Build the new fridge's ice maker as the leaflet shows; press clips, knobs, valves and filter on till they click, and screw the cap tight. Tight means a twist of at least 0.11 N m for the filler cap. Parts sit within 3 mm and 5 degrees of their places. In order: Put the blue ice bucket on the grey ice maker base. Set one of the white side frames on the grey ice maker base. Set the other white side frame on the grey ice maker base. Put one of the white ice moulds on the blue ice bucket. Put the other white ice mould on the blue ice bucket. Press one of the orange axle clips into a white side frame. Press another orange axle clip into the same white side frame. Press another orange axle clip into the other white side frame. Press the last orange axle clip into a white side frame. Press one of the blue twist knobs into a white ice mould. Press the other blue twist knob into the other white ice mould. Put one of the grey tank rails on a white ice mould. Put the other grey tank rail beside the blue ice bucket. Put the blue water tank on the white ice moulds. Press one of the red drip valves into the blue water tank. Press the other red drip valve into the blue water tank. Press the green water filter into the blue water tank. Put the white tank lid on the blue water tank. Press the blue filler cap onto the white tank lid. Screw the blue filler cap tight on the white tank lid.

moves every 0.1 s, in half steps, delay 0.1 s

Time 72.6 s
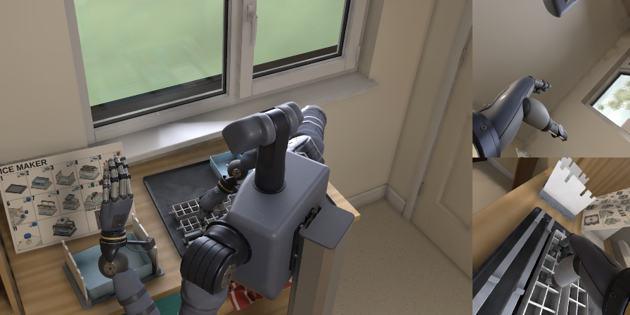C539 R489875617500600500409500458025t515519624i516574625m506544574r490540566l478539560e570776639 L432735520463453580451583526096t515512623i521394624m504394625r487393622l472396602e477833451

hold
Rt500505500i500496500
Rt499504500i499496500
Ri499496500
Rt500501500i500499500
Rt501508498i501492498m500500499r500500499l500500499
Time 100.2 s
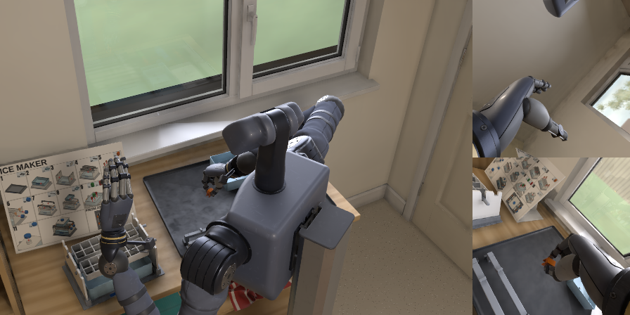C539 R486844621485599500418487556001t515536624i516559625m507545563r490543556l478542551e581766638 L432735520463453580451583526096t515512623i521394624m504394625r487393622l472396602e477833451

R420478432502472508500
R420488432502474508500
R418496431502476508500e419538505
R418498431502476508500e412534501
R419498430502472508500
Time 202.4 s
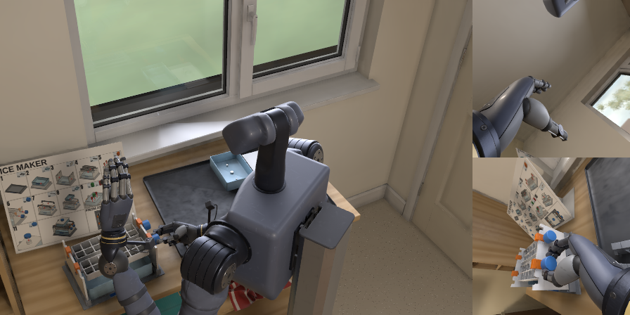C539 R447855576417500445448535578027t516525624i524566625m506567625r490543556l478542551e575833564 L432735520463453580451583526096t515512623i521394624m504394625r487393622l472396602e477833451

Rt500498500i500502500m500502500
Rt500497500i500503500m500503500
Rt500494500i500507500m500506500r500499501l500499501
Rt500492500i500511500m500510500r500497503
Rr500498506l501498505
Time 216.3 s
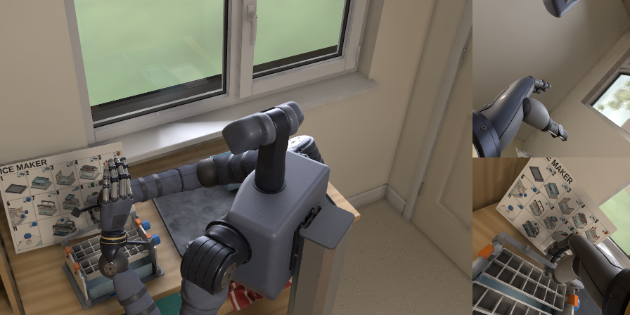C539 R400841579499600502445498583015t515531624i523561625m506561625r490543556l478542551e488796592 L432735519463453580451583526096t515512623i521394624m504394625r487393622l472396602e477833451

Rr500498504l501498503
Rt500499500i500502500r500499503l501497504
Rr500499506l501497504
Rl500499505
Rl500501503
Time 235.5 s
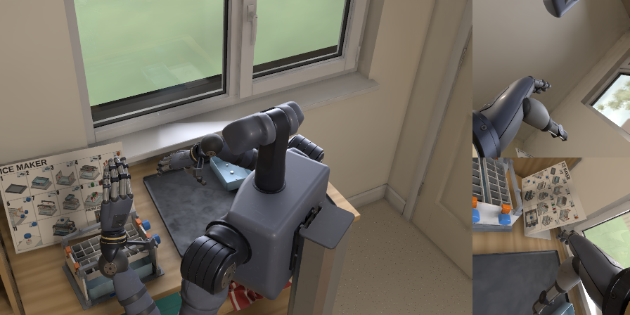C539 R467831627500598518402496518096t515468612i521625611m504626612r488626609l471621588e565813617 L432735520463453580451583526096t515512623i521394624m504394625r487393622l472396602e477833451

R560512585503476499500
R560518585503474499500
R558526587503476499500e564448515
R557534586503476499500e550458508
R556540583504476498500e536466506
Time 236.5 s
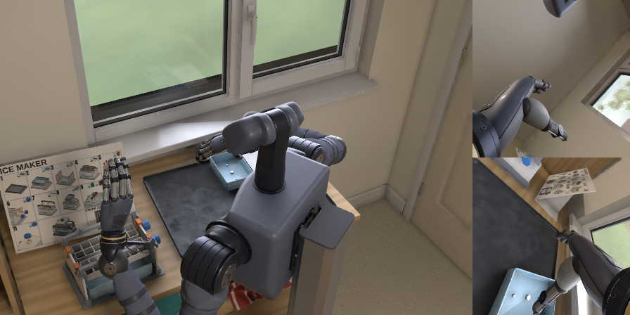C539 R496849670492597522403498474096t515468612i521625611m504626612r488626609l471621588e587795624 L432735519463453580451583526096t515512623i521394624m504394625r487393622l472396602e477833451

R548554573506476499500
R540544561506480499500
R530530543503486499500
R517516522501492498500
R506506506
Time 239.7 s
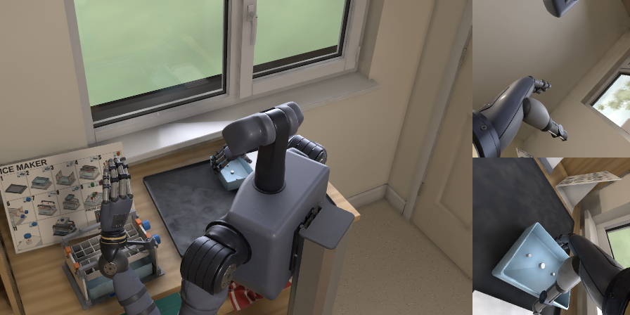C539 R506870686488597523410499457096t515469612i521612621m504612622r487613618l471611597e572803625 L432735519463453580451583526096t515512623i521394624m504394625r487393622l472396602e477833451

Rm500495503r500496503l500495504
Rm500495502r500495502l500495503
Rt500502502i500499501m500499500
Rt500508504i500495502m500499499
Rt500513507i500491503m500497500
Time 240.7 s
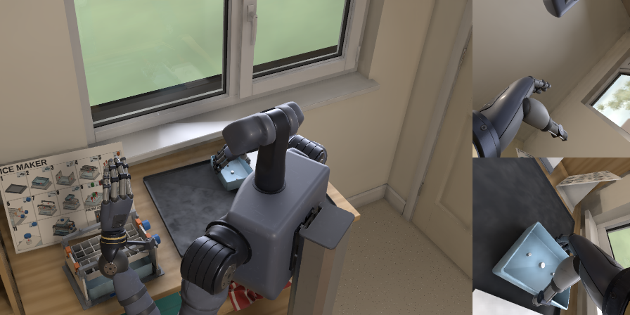C539 R506871686489597523410500457096t517478618i521611621m504608625r487608621l471603603e572803625 L432735519463453580451583526096t515512623i521394624m504394625r487393622l472396602e477833451

hold
R500474500
R496448495t497509503r500494502
R478432474
R460430448500498500500t495508502i500488504
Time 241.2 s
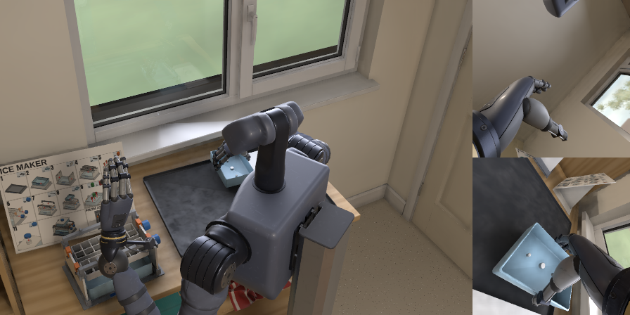C539 R505864685489597523410500457096t517477617i521610621m504608625r487608621l472602604e575801625 L432735520463453580451583526096t515512623i521394624m504394625r487393622l472396602e477833451

R449430434
R445434430499496502500t494508502r501493502
R445438430
R446438432500498500500
R446438432500498500500
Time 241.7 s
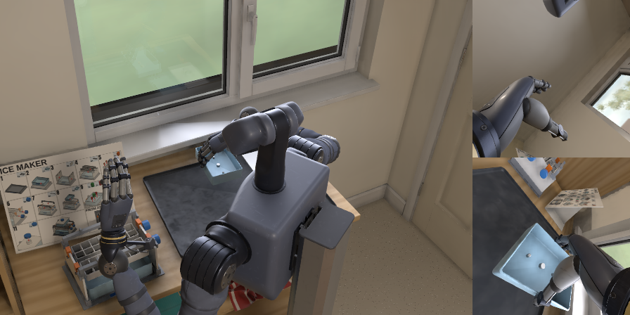C539 R491846667488597523411500455096t516477617i521610622m504608625r487607621l472602604e582796625 L432735520463453580451583526096t515512623i521394624m504394625r487393622l472396602e477833451

R445438430
R444442429499496502500
R442446427
R441454425
R439462421500498500500t495507502m501488502r501492502
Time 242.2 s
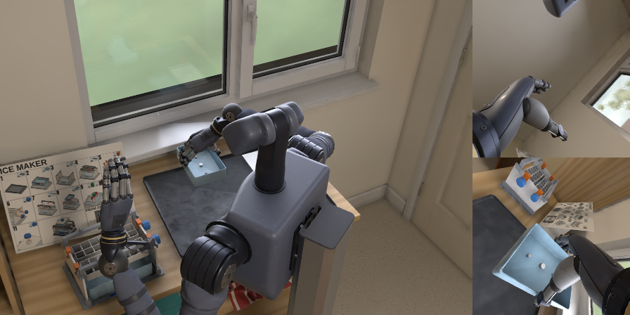C539 R476830647488597523412500453096t516477617i521610622m504608625r487607621l472602604e578795628 L432735520463453580451583526096t515512623i521394624m504394625r487393622l472396602e477833451

R436472419500496500500
R434480418
R434488418499498502500
R435494416499496502500
R435496416
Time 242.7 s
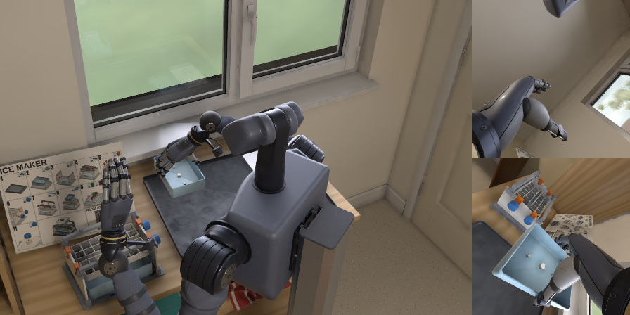C539 R458825625487597522413500451096t516477617i521610622m504607626r488607622l472602604e561801628 L432735520463453580451583526096t515512623i521394624m504394625r487393622l472396602e477833451

R435496416
R433498415500498500500
R433496415500496500500
R435496416t496507502i499488504m501488501r500491502
R435496416499498502500
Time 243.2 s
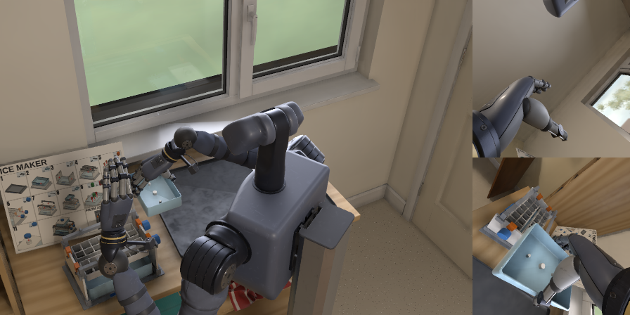C539 R440824602487597522414500449096t516477617i521610622m504607626r488607622l472602604e539808622 L432735520463453580451583526096t515512623i521394624m504394625r487393622l472396602e477833451

R435494416499498502500
R434492418
R434492418502496501500
R435492416
R437494417499498502500
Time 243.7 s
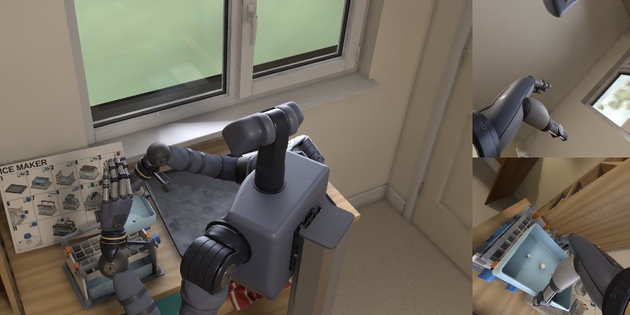C539 R422823579486597522415500447096t516477617i521610622m504607625r487607622l472602604e516809610 L432735520463453580451583526096t515512623i521394624m504394625r487393622l472396602e477833451

R441500422499498502500
R459514445
R479528473499498502500
R494522491
hold
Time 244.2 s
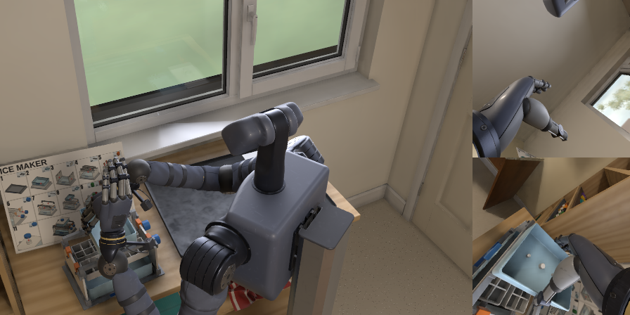C539 R410827564486597521416499446096t516477617i521610622m504607625r487607622l472602604e503809599 L432735519463453580451583526096t515512623i521394624m504394625r487393622l472396602e477833451

hold
hold
hold
R500502500499500497500
R498506499496498491500
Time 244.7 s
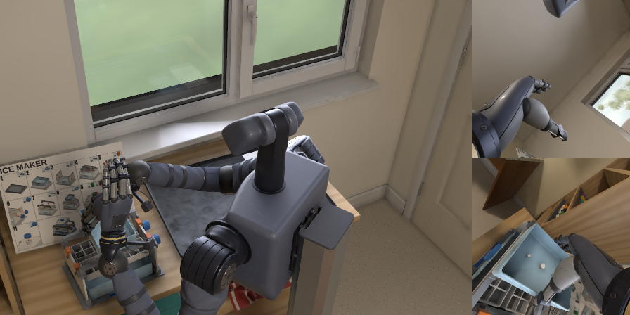C539 R410827564485597521416499446096t516477617i521610622m504607625r487607622l472602604e504809599 L432735519463453580451583526096t515512623i521394624m504394625r487393622l472396602e477833451

R495508497494498487500
R495508497494498487500
R495508497496498488500
R499508497497498493500
R500508500
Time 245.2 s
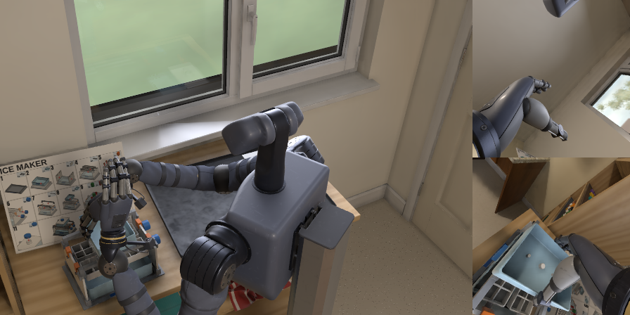C539 R410830563496599517417506444096t516477617i521610622m504607625r487607622l472602604e500807597 L432735519463453580451583526096t515512623i521394624m504394625r487393622l472396602e477833451

R499506502
R493502503
R492502502
R497504501500500507500
R504506498502500511500
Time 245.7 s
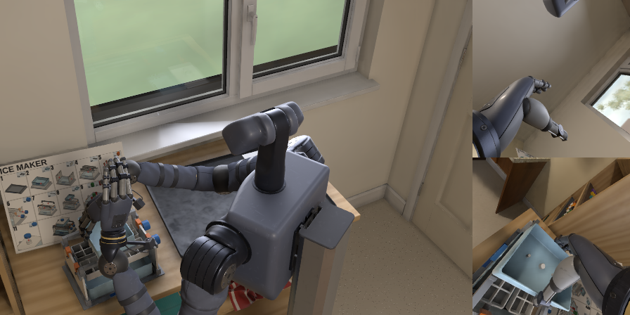C539 R408831563495599516417505444096t516477617i521610622m504607625r487607622l472602604e499807596 L432735519463453580451583526096t515512623i521394624m504394625r487393622l472396602e477833451

R510510499501500510500
R508508498500500507500
R506508499
R503506499502500501500
hold
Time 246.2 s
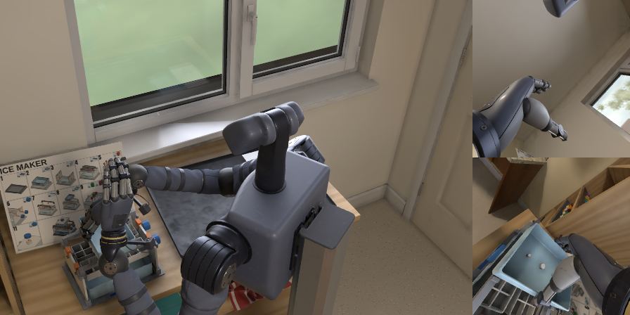C539 R410833563488598517417499444096t516477617i521610622m504607625r487607622l472602604e504810597 L432735520463453580451583526096t515512623i521394624m504394625r487393622l472396602e477833451

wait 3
Rt496507503i500491503m501491501r501494502
Rt497502501i500497501m500497501r500498501
Rt500500499i500501500m500501500r500501500l500501500
Rt502499499i500502499m500502499r500502499l500502499
Rt504497498i500502498m500503498r500503498l500503498
Rt500496497i500503498m500504497r500504497l499506496
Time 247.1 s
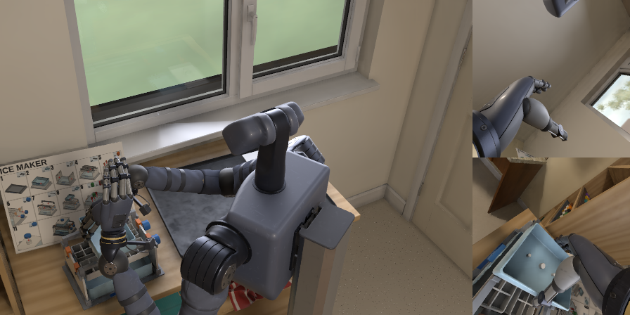C539 R410833563488598517417499444096t517475616i520613621m504609625r487609621l472602604e504810597 L432735519463453580451583526096t515512623i521394624m504394625r487393622l472396602e477833451

Rt496491492i500513490m500512491r500514490l499516488
R500502500t496492492i501513490r501512491
Rt498496496i501508493m500511491l500512490
Rt502499499i500501498m500506495r500505496
R500496500i500499501l500504496
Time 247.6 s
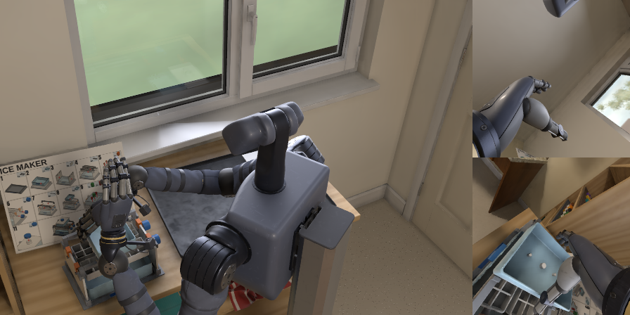C539 R410834563488598517417500444096t514466609i521626610m504622615r488622611l471617592e504810597 L432735519463453580451583526096t515512623i521394624m504394625r487393622l472396602e477833451

R500482500
R500468500
R500464500
R500468500
R500480500
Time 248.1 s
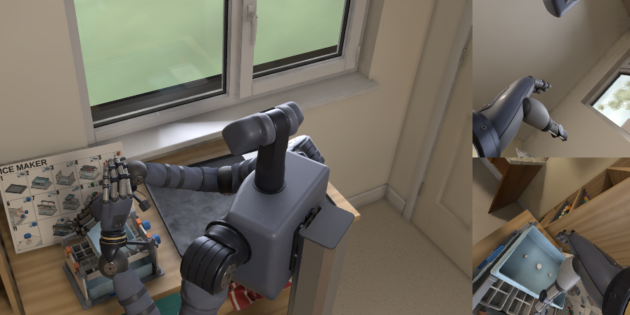C539 R410828563488598517417500444096t515468611i521625611m504626612r487625609l471621588e502808598 L432735519463453580451583526096t515512623i521394624m504394625r487393622l472396602e477833451

hold
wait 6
Rt500500501i500499501
Rt500504504i501495505m501497503r500491504l500499501
Rt502510507i502488509m502491507r500456507l501479514
Rt502515509i502486509m502485510r501424483l505443514
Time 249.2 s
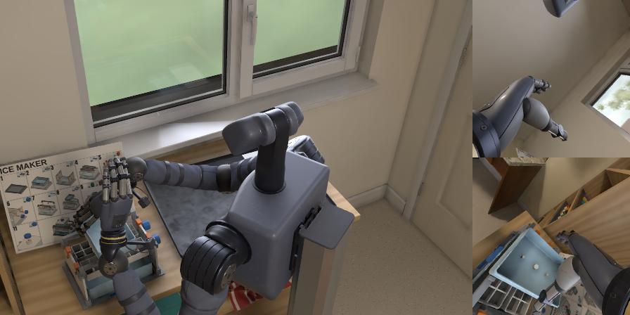C539 R410826563488598517417500444096t515471614i522622614m504624614r487619612l471620590e502808598 L432735519463453580451583526096t515512623i521394624m504394625r487393622l472396602e477833451

Rt501515508i502486508m502484510r502431459l508424485
Rt501510505r499463456l506444458
Rr501490473l503477460
Rt498502501i500498501
Rr501500496
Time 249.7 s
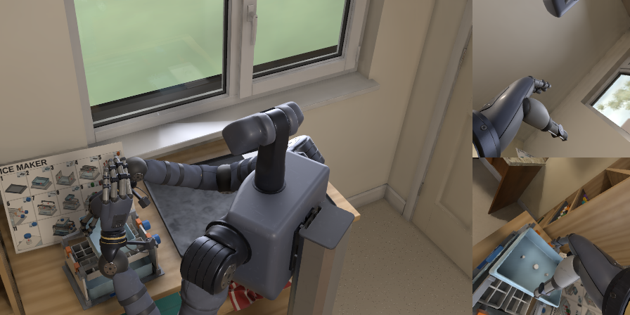C539 R410826563488598517417500444096t517488623i524606624m507606625r490540569l478539563e502808598 L432735519463453580451583526096t515512623i521394624m504394625r487393622l472396602e477833451

R510492506t498513501i500492501m500492500l501500498
R529478518t500511501i500488501m500488500
R554474534498500499500t500512501i500487501m500489500
R576482548497500498500t500512500i500489500m500488500e558506554
R589490557495500497500t500512500i500489500m500488500e575508557
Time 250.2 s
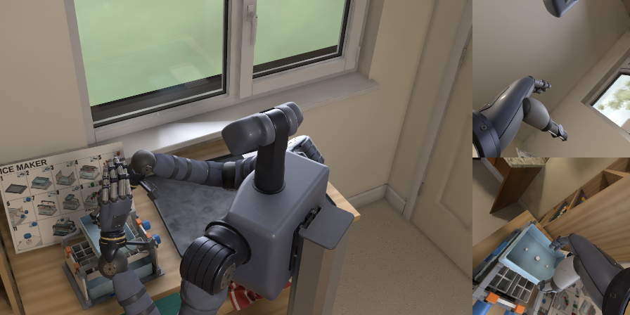C539 R420821570488598517417500444073t515503625i524590626m506592625r490540566l479539560e509808606 L432735519463453580451583526096t515512623i521394624m504394625r487393622l472396602e477833451

R594496557495500497500t500511500i500490500m500488500
R594500557496498495500t500511500i500489500m500488500
R594502557t500510500i500488500m500488500
R593500559498500496500t500508500i500495500m500495500
R593500559497500498500t500502500i500495500m500495500
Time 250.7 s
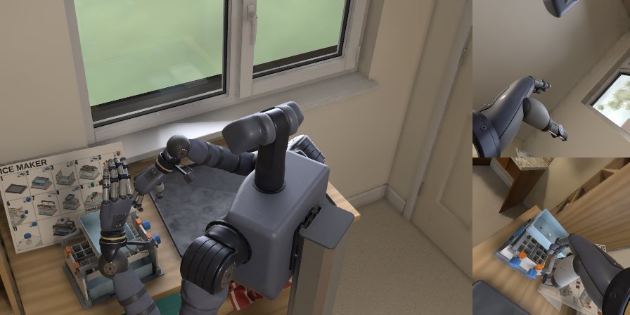C539 R443821584490599514418500443041t515519625i524574626m506575626r490540566l479539560e529810617 L432735519463453580451583526096t515512623i521394624m504394625r487393622l472396602e477833451

R593500559497500498500t500502500
R593502559498500496500t500503499i500495499m500496499r500500499l500500499
R594502557496500495500t500502500i500499500m500499500e611470523
R594502557
R591500558497500498500
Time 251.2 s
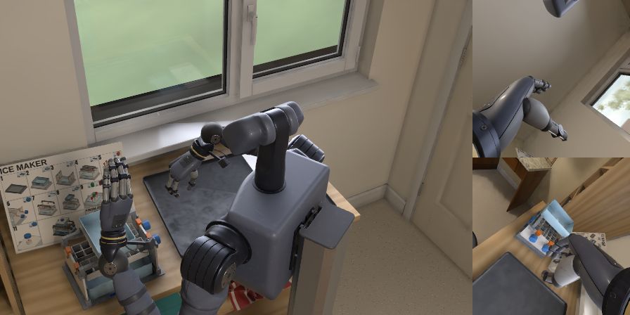C539 R469821600492599511417500444033t515523624i524570625m506571625r490540566l479539559e559804626 L432735520463453580451583526096t515512623i521394624m504394625r487393622l472396602e477833451

R593500559497500498500l500500501
R591502558496500495500r500500501e612426500
R588500556e594446482
R586500555498498496500e582478464
R591500555e570506450
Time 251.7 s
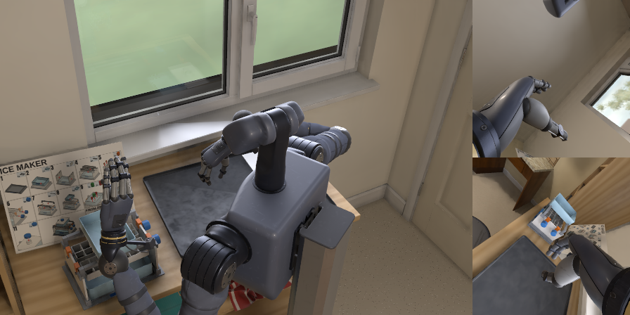C539 R494821616494599508418499443034t515522625i524571626m506571626r490540566l479539560e590788626 L432735520463453580451583526096t515512623i521394624m504394625r487393622l472396602e477833451

R593502559498500496500
R594504560496500495500
R593510559
R590522555496500495500
R582542550
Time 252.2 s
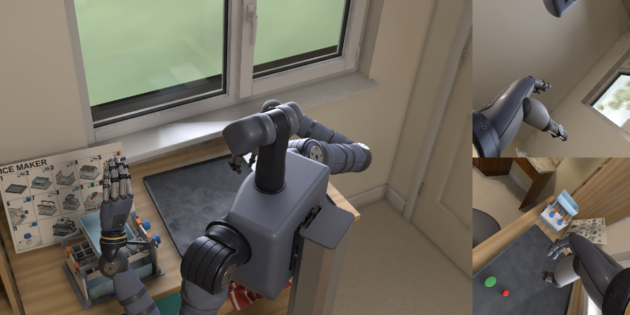C539 R519822632495600505418499443034t515522625i524571626m506571626r490540566l479539560e605793612 L432735520463453580451583526096t515512623i521394624m504394625r487393622l472396602e477833451

R567568543496500495500
R549590531496500495500
R527604517496500495500
R510608506498500496500
R502608501498500496500e488520492
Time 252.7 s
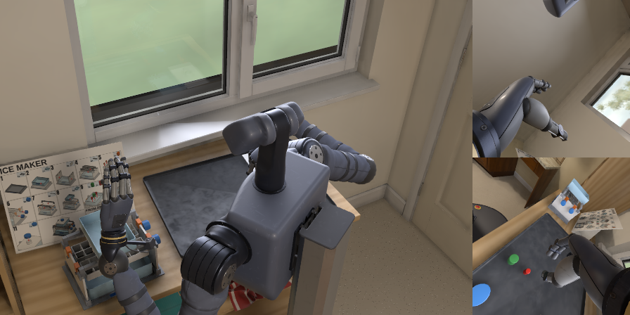C539 R532847640498600501418499442034t515522625i524571626m506571626r490540566l479539560e607799603 L432735520463453580451583526096t515512623i521394624m504394625r487393622l472396602e477833451

R501596498
R501576498498500499500
R500550500
R500522500
hold
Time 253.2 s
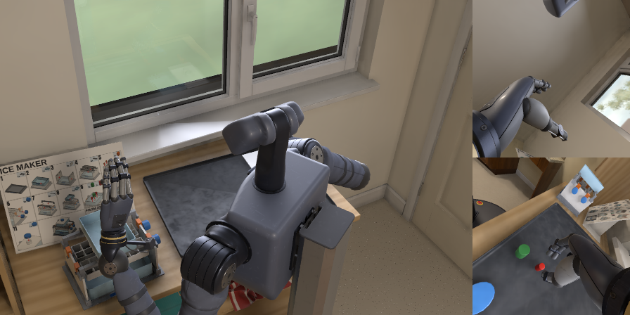C539 R533864640500600499418500442034t515522625i524571626m506571626r490540566l479539560e604803602 L432735520463453580451583526096t515512623i521394624m504394625r487393622l472396602e477833451

hold
hold
hold
R499514502
R497528501
R497532501
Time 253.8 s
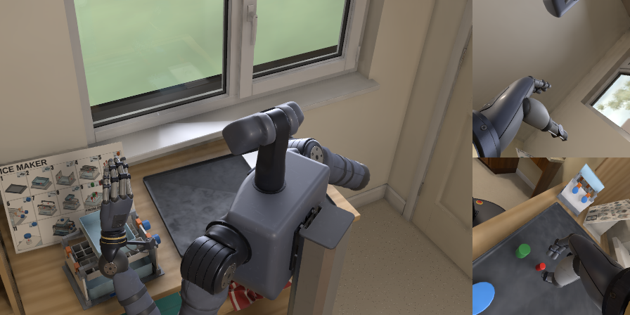C539 R533866640500600500418500442034t515522625i524571626m506571626r490540566l479539560e603804602 L432735520463453580451583526096t515512623i521394624m504394625r487393622l472396602e477833451

R499528502
R500526500
R501526498
R501516498
hold
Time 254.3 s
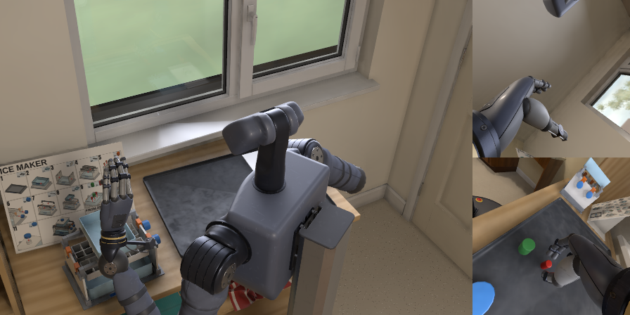C539 R532874640500600499418500442034t515522625i524571626m506571626r490540566l479539560e601807602 L432735520463453580451583526096t515512623i521394624m504394625r487393622l472396602e477833451

hold
Rt500505500i500494500m500495500
Rt500506500
Rt500506500i500493500m500494500
Rt500505500i500493500m500494500
Rt500505500i500493500m500494500
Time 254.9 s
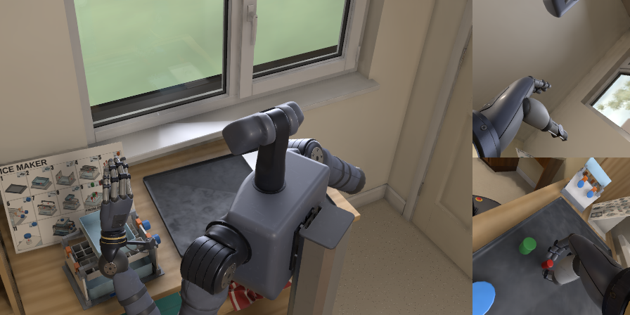C539 R532874640500600500418500442023t515528625i524565626m506566626r490540566l479539560e601807601 L432735520463453580451583526096t515512623i521394624m504394625r487393622l472396602e477833451

Rt500505500i500493500m500494500
Rt500505500i500493500m500494500
Rt500500499i500498499m500494499
Rt500506498i499496498m500498498r500500499l500500499
Rt501515495i498494497m499496497r500500497l501500498
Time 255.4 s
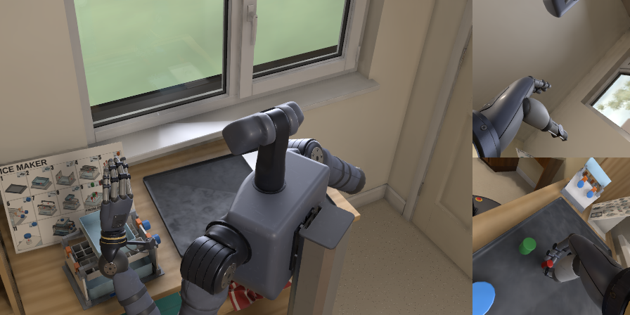C539 R532874640500600500418500442012t515531625i525557626m507558626r490540566l479539560e601807601 L432735519463453580451583526096t515512623i521394624m504394625r487393622l472396602e477833451

Rt502523492i498491496m499493496l501500497
Ri498490496m499491496r500500497
Rr500500497l501500497
Rr500500497
Rr500500497l501500498
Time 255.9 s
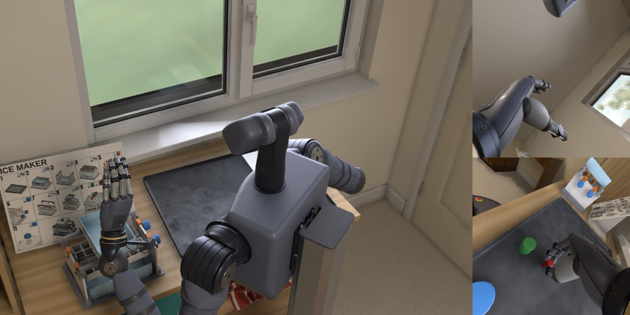C539 R532874640500600500418500442008t515534624i525556625m506559625r490540562l479539557e601807601 L432735520463453580451583526096t515512623i521394624m504394625r487393622l472396602e477833451

Rr500500497l500500498
hold
R500496500r499501497l500501498
R497474501
R494448498
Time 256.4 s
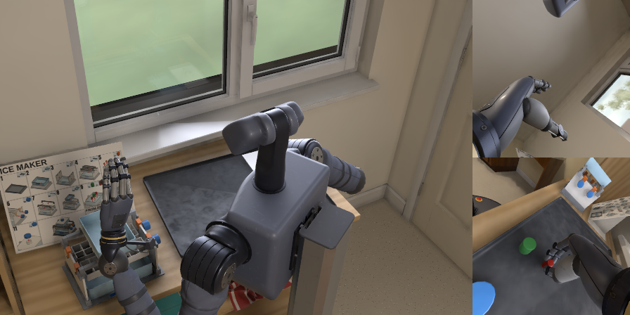C539 R532874640500600500418500442008t515534624i525556625m506559625r490540558l479539553e601807601 L432735520463453580451583526096t515512623i521394624m504394625r487393622l472396602e477833451

R474430486r500501499l500501499
R449424472501498498500
R434422465
R430424465500498500500r500501499l500501499
R433426464497496501500
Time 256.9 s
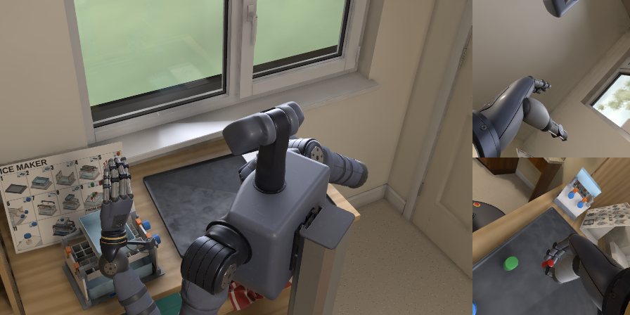C539 R521854634500600501419501442008t515534624i525556625m506559625r490541557l479541552e601802607 L432735519463453580451583526096t515512623i521394624m504394625r487393622l472396602e477833451

R432426466
R432426466499498502500
R431426463
R429428462500498500500
R427432463
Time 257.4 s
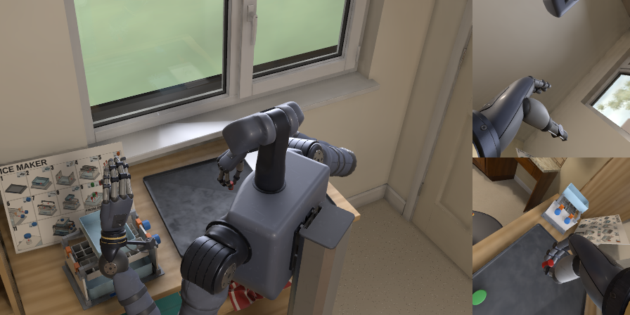C539 R504835625500600500420500440008t515534624i525556625m506559625r490542556l478542551e593800616 L432735520463453580451583526096t515512623i521394624m504394625r487393622l472396602e477833451

R420442461499498502500
R415450458499496502500
R413460454e399522521
R410470452499498502500e392530510
R405482452499498502500t503519494i497489496r499501500
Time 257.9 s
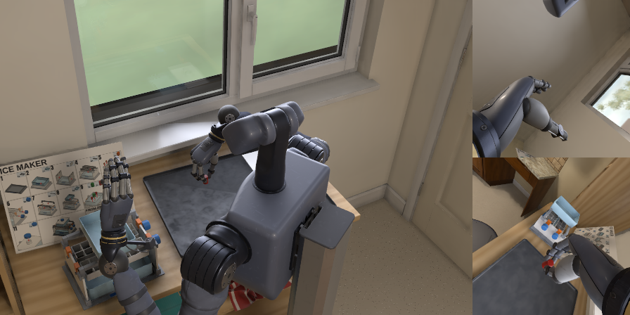C539 R482820614501600500422501438008t515534624i525556625m506559625r490542556l478542551e571801626 L432735520463453580451583526096t515512623i521394624m504394625r487393622l472396602e477833451

R404490450
R404496450499498502500
R405498452
R405500452501498503500
R405500452501498503500
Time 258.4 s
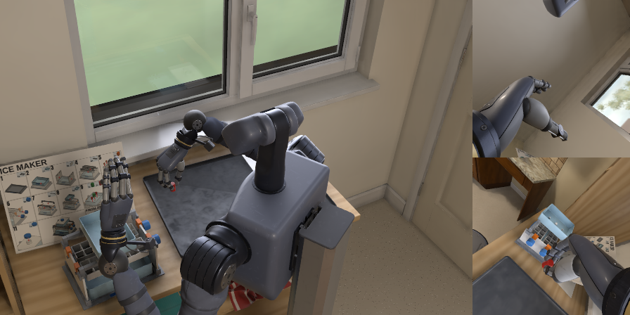C539 R456818600501600499423500436008t515534624i524556625m506559625r489543556l478542551e541806624 L432735520463453580451583526096t515512623i521394624m504394625r487393622l472396602e477833451

R406500450
R405500452500498500500
R404500450
R404502450501498503500
R405504452501496503500
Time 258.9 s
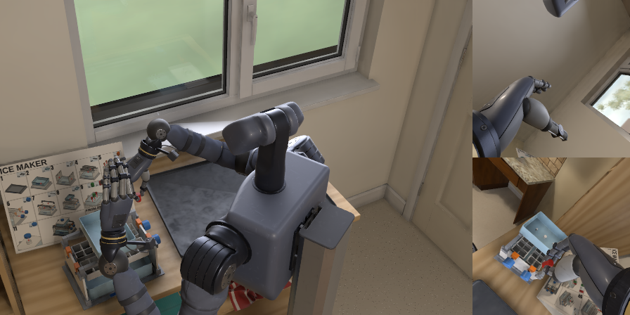C539 R429818587502600500424501435008t515534624i524556625m506559625r489543556l478542551e515804615 L432735520463453580451583526096t515512623i521394624m504394625r487393622l472396602e477833451

R407506453
R416520456499498502500
R431538463
R460550481
R488550497
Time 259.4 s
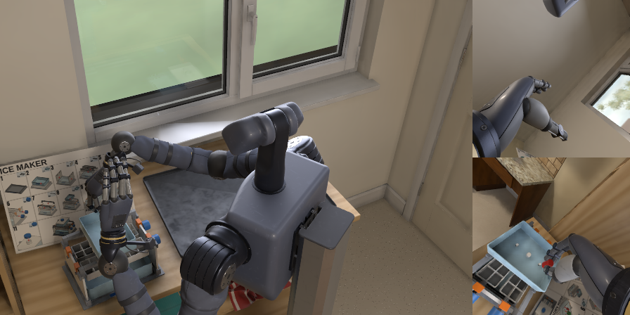C539 R406822574502600500426501433008t515534624i524556625m506559625r489543556l478542551e495797602 L432735519463453580451583526096t515512623i521394624m504394625r487393622l472396602e477833451

R501534503
R503512502
R502504501501498503500
hold
R500500500500500500500
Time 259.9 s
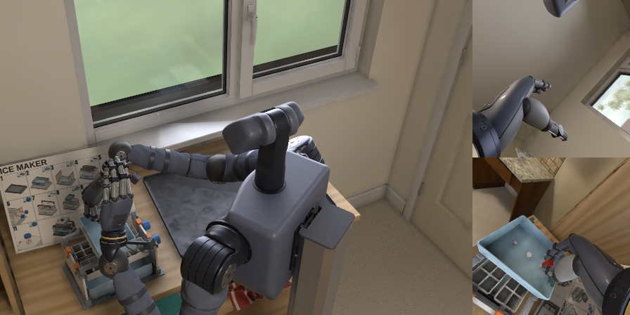C539 R404829574500600500426500432008t515534624i524556625m506559625r489543556l478542551e496800601 L432735520463453580451583526096t515512623i521394624m504394625r487393622l472396602e477833451

hold
hold
R501504498498500499500
R501508498
R501510498497500501500t502519493
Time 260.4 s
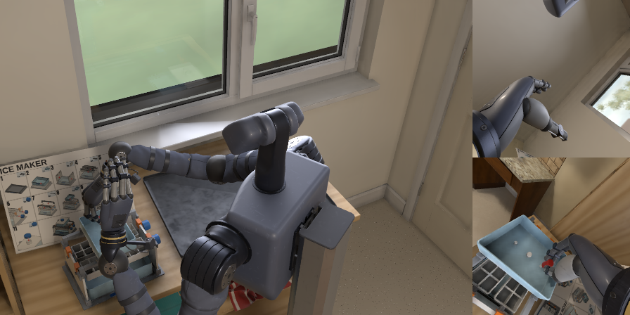C539 R404830573501600500426500432008t515534624i524556625m506559625r489543556l478542551e496800600 L432735520463453580451583526096t515512623i521394624m504394625r487393622l472396602e477833451

R500510500
R500508500
R501508498
R501512498
R500512500
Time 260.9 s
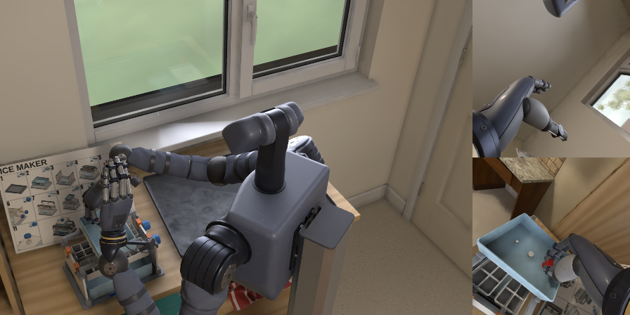C539 R404833573500600499426499432008t515534624i524556625m506559625r489543556l478542551e497801600 L432735519463453580451583526096t515512623i521394624m504394625r487393622l472396602e477833451

R502512501
R502514501
R502516501
R500518500
R499500502
